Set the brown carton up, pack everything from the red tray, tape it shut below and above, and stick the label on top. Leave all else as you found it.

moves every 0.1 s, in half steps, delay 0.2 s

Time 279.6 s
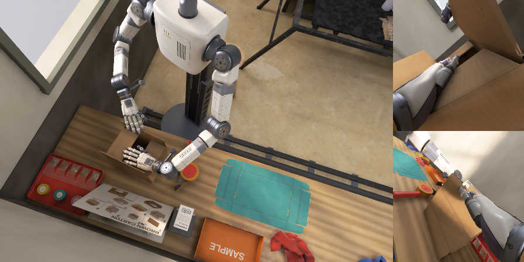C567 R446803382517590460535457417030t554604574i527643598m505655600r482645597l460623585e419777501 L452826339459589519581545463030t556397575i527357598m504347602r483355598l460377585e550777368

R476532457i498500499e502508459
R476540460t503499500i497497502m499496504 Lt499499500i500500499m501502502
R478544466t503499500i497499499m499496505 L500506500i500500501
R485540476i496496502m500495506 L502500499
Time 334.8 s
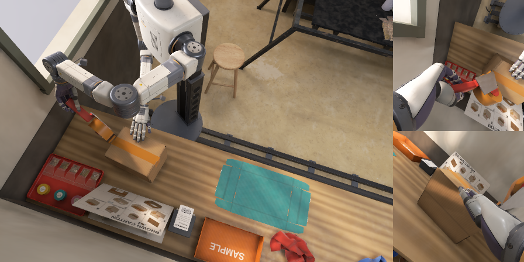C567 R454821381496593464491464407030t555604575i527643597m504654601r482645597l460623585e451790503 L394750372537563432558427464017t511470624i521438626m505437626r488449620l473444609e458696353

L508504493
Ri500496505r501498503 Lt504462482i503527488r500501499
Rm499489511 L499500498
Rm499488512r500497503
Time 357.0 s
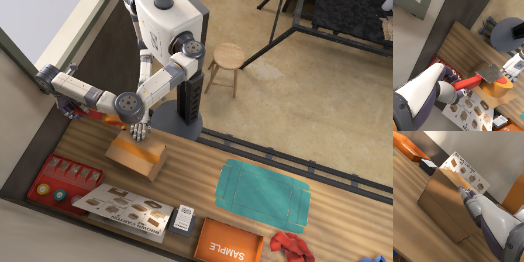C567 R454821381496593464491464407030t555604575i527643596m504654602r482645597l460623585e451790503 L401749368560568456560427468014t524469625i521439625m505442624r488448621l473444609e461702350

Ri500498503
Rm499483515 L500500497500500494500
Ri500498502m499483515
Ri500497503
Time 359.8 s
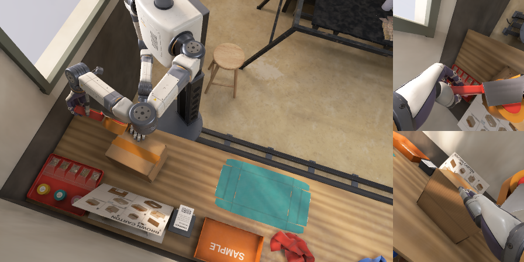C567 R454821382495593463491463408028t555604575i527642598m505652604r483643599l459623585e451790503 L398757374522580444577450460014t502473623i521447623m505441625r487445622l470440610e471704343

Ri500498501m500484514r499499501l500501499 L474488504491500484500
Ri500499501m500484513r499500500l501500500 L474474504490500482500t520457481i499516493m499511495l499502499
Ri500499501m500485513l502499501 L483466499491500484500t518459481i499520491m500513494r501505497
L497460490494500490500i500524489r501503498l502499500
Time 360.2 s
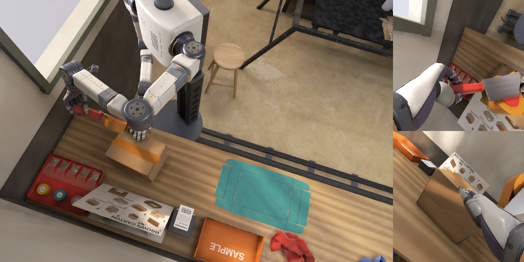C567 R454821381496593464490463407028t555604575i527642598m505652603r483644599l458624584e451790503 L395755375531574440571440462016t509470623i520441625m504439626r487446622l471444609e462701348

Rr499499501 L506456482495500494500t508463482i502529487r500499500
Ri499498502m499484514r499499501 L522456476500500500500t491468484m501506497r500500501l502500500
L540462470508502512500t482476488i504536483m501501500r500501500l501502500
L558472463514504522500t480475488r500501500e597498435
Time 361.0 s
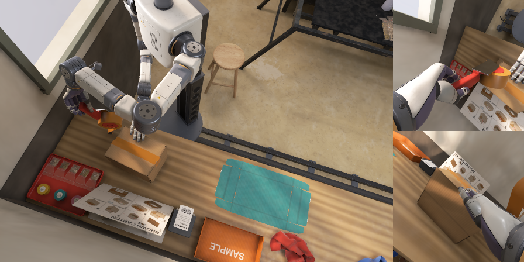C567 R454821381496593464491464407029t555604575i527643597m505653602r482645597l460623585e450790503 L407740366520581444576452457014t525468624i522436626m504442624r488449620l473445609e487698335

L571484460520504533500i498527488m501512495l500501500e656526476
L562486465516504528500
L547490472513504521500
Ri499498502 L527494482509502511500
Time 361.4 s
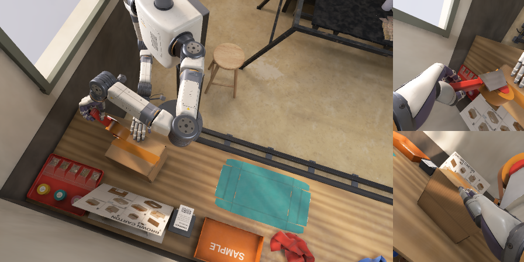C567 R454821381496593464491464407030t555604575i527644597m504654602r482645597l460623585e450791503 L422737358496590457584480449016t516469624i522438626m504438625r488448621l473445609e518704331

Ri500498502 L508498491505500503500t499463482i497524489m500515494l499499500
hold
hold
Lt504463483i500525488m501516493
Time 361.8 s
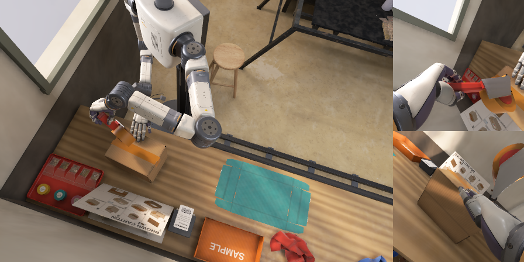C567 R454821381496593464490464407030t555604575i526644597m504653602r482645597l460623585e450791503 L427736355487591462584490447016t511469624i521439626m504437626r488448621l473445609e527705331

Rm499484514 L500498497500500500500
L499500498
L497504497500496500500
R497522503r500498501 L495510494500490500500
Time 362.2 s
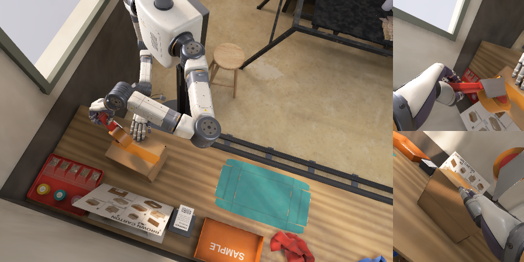C567 R454821381496593464491464407029t555604575i527643597m504653602r482645597l460623585e450791503 L427736355487591462584490447016t511469624i519439625m504437626r488448621l472444609e527705331

L492516491499484498500
L492520491499482498500t505462482
Rr501500501 L493518492500486500500
Rr501501500 L496514495500492500500
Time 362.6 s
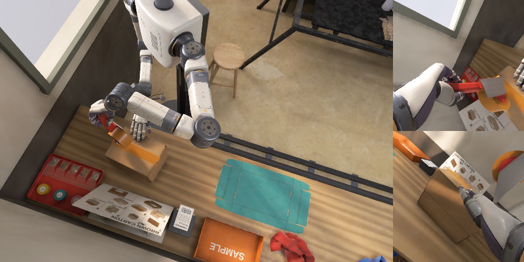C567 R454821381496593464491464407029t555604575i527643597m504653602r482644597l460623585e450791503 L426739354490591461589490455016t511470624i519440625m504437626r488448621l472444609e525706331

Rr501500501 L497512497
Rr500498502 L499514498
L499514498t506462482
Rr500498502 L499510498
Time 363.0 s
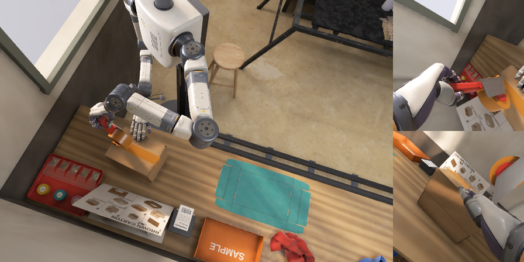C567 R454821381496593464491464407029t555604575i527644597m504653602r483645597l460623585e450791503 L425743353492591460591490459016t512470624i519440625m504438626r488448621l472444609e525707331

Rm499485515r500498502
Rr500498503 L499502498
hold
Rm499485514
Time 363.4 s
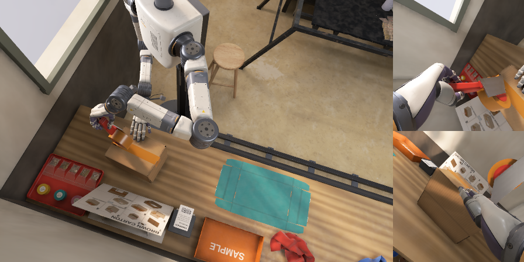C567 R454821381496593464491464407030t555604575i527644597m504654602r483645597l460623585e450791503 L425744354492591460591490459016t513470624i519440625m504438625r488448621l472444609e525708331

Rm499484515
Rr500499502 L494502502500500500500
Rm499485514 L488502508
Rr500498502 L476502518497500497500
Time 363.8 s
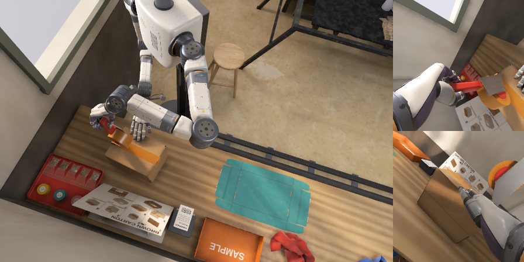C567 R454821381496593464491464407030t555604575i527643597m504653602r483645598l460623585e451791503 L425744354492591460591490459016t514470624i519440625m504438625r488448621l472444609e525708331

Rr500497503 L461504525493502492500
Ri500498503 L442504531489504481500
Rm499485513r500499501e497498490 L428502536484506472500e364474511
Rr500499501 L423510540481506466500e354472523
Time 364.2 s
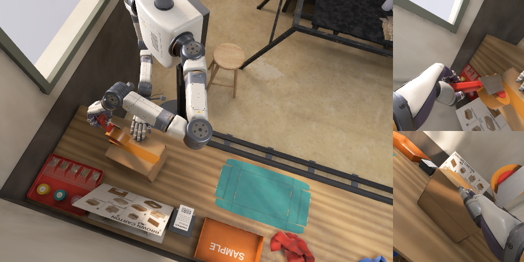C567 R454821381496593464490464407029t555604575i526643597m504653602r482645598l460623585e451791503 L419745358495590457590486459016t514470624i519440625m504439625r488448621l472444609e511707331

Ri500495504m500486512 L426514543480506464500e354474539
Ri500495505m499485513 L430520544481508463500e360480552
Ri500496503 L433526542481508463500e375482560
Ri500498502m499485514 L435530541480508464500t504461481i501526488m500513495
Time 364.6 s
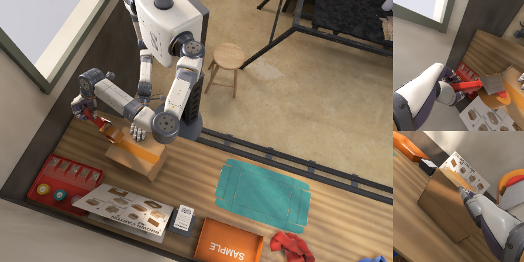C567 R454821381496593464491464407029t555604575i527643597m504653602r482645597l460623585e451790503 L404747366515582445581458459016t514470624i519439625m504439625r488448621l472444609e480702338

Rm499484514 L435536541480508464500
L436542542481508463500
L440544541483508465500
Rm499485514 L449542536484508469500t499461481i501527487m502509496
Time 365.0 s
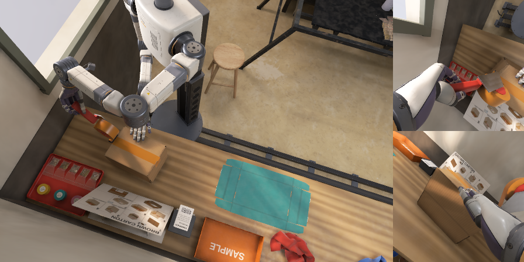C567 R454821381496593464491464407029t555604575i527643596m504653602r482645597l460623585e451790503 L391754375532567433563433462016t517470624i519439625m503440625r488448621l472444609e455702355

L458538528486508472500
L469536519486506475500t495462482i501528487
Rm499484515 L479534513488504476500t494462481i499527488e462540575
L490528506489502478500
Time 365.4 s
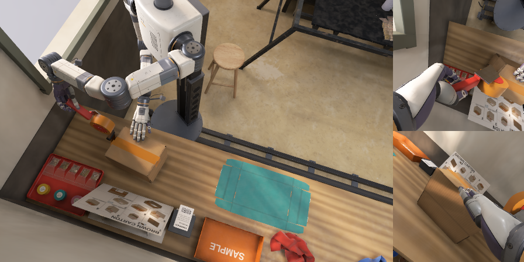C567 R454821381496593464491464407029t555604575i527644596m505653601r483645597l460623585e451790503 L381762382542552425545417467015t521470624i521438626m504442625r488448621l472444609e440706375

Rr499498502 L497520500491500481500
hold
L500502497498502494500t493462481
hold
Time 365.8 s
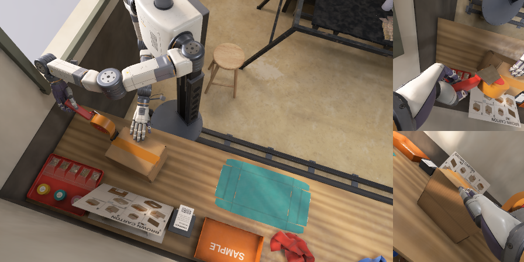C567 R454821381496593464491464407029t555604575i527643596m505653602r482645597l460623585e451790503 L379767383547541422533410473015t521470624i520438626m504442625r488448621l472444609e436712384

hold
hold
Lt492461481
Rr500498502
L503498497
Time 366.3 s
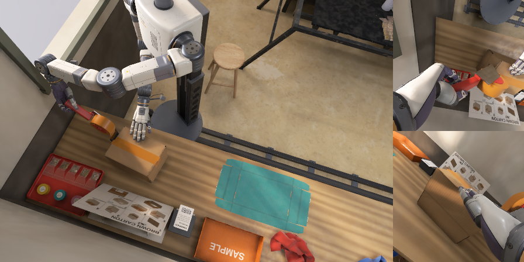C567 R454821381496593464491464407029t555604575i527643597m504653602r482645597l460623585e451790503 L379767383547541421532409472015t521470624i520438626m504442625r488448621l472444609e436712384

Ri500498503 Lt491462481
hold
hold
Rm499485515 L499498496497500497500
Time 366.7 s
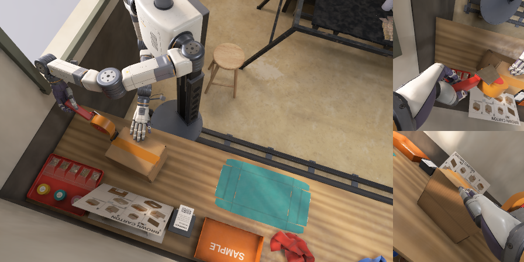C567 R454821381496593464491464407030t555604575i527644597m504653602r482645597l460623585e451790503 L379767383547541421532410472016t520470624i520438626m504441625r488448621l472444609e436712383

Ri500498502 L499494493499500498500
Ri500499502 L498490489501500502500
Rm498484515 L497490487501500502500
Ri499498502 L493494482
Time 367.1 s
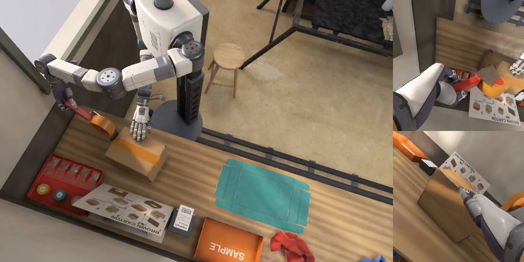C567 R454821381496593464491464407030t555604575i527644597m505654602r482645597l460623585e451790503 L379766382546542422534410472016t519470624i520438626m504441625r488448621l472444609e437711382

Ri500499502r500498503 L493500480
Rm499484515 L496506483496500493500
Ri500498502 L501510486495500491500t492461481
Ri500499501r500498502 L505508490495500491500
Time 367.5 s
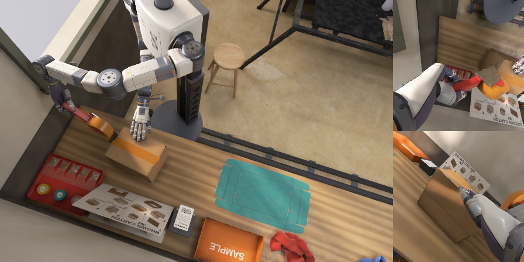C567 R454821381496593464491464407030t555604575i527644596m504654602r482645597l460623585e451790503 L378765379546543422535411471016t519470624i520438626m504441625r488448621l472444609e437711382

Ri500499501 L506506492495500491500
Ri500497502
hold
Rm499484514
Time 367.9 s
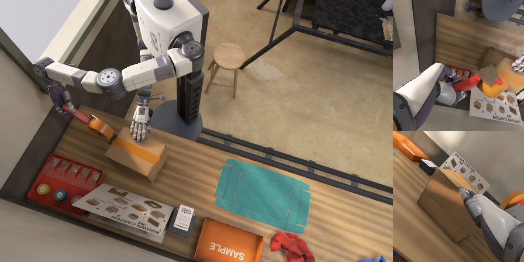C567 R454821381496593464491464407030t555604575i527644596m504654602r482645597l460623585e451790503 L378767378547541421533410473016t519470625i520438626m504441625r488448621l472444609e436712383

Ri499496504
Ri499497503
Rm498485514 L505496493
L505492493
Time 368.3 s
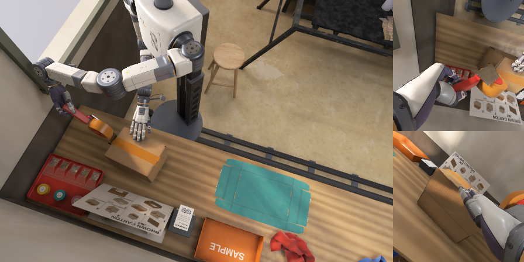C567 R454821381496593464491464407029t555604575i527643597m504653602r482645597l460623585e451790503 L378767378546541421533410473016t519470625i520438626m504441625r488448621l472444609e436712383

Ri500498503 L505486496t491460480i500526489m501509497
L503486497
L503498497i500528488
Ri500497504 L502512499i502529487m500510496
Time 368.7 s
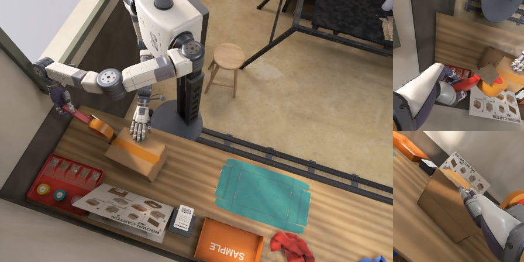C567 R454821381496593464491464407029t555604575i526643596m504654602r482645597l460623585e451790503 L378765378547541421533410473016t518470624i518437625m504440625r488448621l472444609e437711382

L500522497
Ri500498503 L503528495t493461480i499526489
Rm499484514 L506528495
L506528495
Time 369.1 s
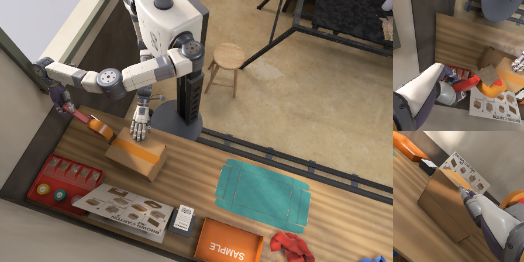C567 R454821381496593464491464407030t555604575i527643597m504654602r482645597l460623585e450790503 L378767378547541421533410473017t517470624i522437626m504440626r488448621l472444609e436713383

Ri500498502 L505524496
Ri500498503 L506516495499500496500e504520499
Rm499484515e498500491 L509494492503500503500e515506466
Ri500498502 L515472490508498512500
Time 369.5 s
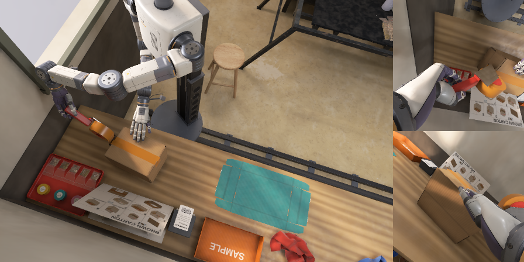C567 R454821381496593464491464407030t555604575i527644597m504653602r482645597l460623585e450791503 L378772378546541421533410473017t516470624i521437626m503439626r488448621l472444609e437716382

L522448489511498522500e540466418
Ri500499501r500498502e498502491 L531438490515498529500e554460406
Ri500498502 L536424490517496532500t495462481m501512495e569460406
Ri500497503 L536418490519496534500e572464415
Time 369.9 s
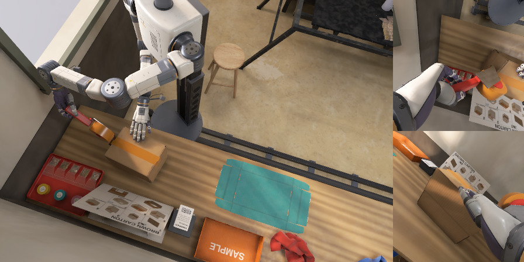C567 R454822381496593464491464407030t555604575i527644596m504654601r482645597l460623585e450792503 L382766376540553425546418466017t513469624i521437626m503438626r488448621l472444609e446711365

L542420490522496534500t499463482m501514494e578474419
L547418484522494534500
L553418470522492534500
L563426459523492533500t504463483m501516494
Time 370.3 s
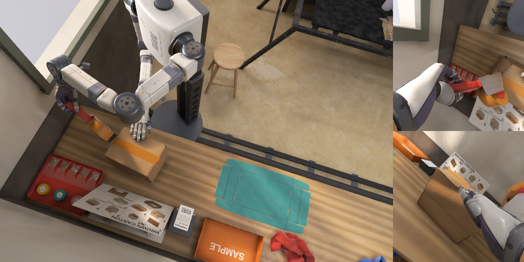C567 R454821381496593464491464407029t555604575i527643597m505653602r482645597l460623585e451790503 L390749375523573436568441457016t508469623i522439626m504436626r488448621l472444609e463705348

Re495500491 L569424451523492533500e620512437
Rm498485514 L570428450522492531500e622512448
L557442459517494525500t506463483i498523490
L538458470512496516500
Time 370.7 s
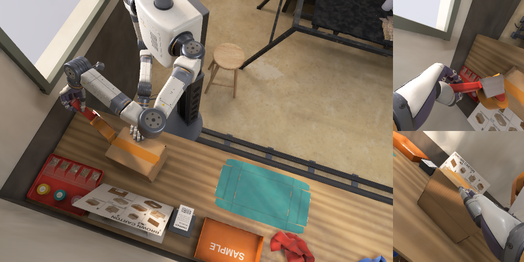C567 R454821381496593464491464407029t555604575i527643597m504653602r482645597l460623585e450790503 L403734367504587451583469453016t508469624i522440625m505436626r488448621l472444609e489706335

L517478486507498508500t509463482i499523489
Li503526488
hold
Lt509463482i500524489
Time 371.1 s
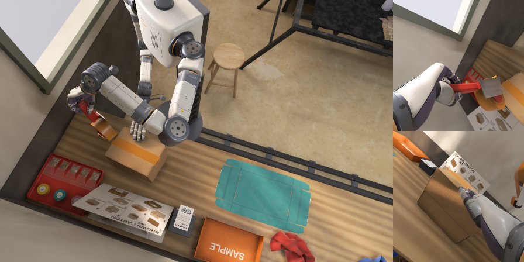C567 R454821381496593464490464407029t555604575i526643597m504653602r482645597l460623585e450790503 L410726363495590458587483453016t507469623i519439625m505437626r488448621l472444609e498707332

Rm499485514
Lt510462482
L497500497500500500500i502526488
L496500498
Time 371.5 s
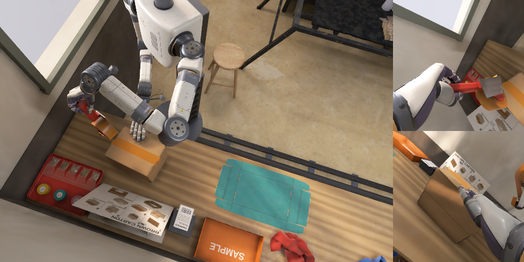C567 R454821381496593464491464407029t555604575i527643597m504653602r482645597l460623585e450790503 L410726363495590457587483453016t509469624i517439625m505438626r488448621l472444609e498707332

Ri500498503
Rr500499502 Lt507461481i498524489
hold
Ri501499502 Lt507461481i496522490
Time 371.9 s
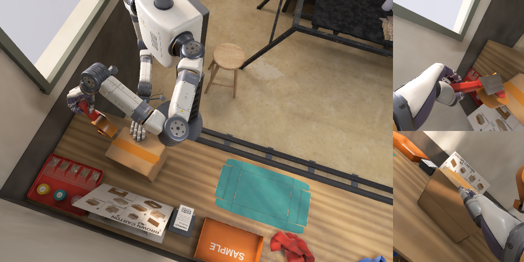C567 R454821381496593464491464407030t555604575i527644597m504653602r482645597l460623585e450790503 L410727363495590458587483453016t512470624i523440626m505438626r488448621l472444609e498707332

R495522504i500498503r500499501 Lt507460481i491518492
R490522506511502498500i500497504 Lt508460481m499517493 B499502503
R481522509i500495506 L499500498 B498503506
R475522511513504497500 Lt508462481i496525489m501515493 B497505509
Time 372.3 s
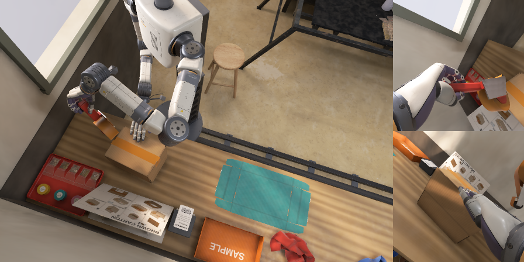C567 R454821381496593464491464407030t555604575i527644597m505654602r482645597l460623585e450790503 L410726362495590457587483454016t513469624i526440626m505437627r488448621l472444609e499707332

R469522516513506497500i499494505 Lt504463481i498528487m502512494 B496506512
R460522518513508500500i500498501m498485514 B494508514
R456522522513508500500i499496504 Li492525489m500513494 B494509516
R453522525513508497500i500499501 B494510518
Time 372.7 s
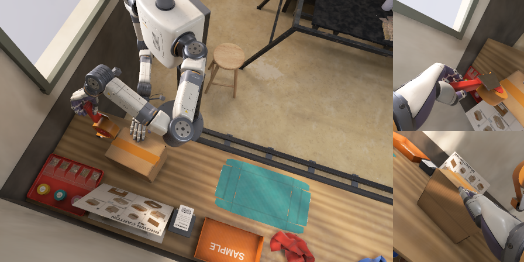C567 R454821381497593464491464407029t555604575i527643598m505653602r483645597l460623585e450790503 L416727359496590457588483456016t517469624i528438626m505438626r488448621l472444609e507707331

R447522527513510497500 Li496527488m501514493 B493511521
R444522527511510498500i500498501 Lt502464482i503529487m501512494 B493512522
R444522530511510498500 B493513522
R444522530511510498500 Lt497464482m500510495 B493512522
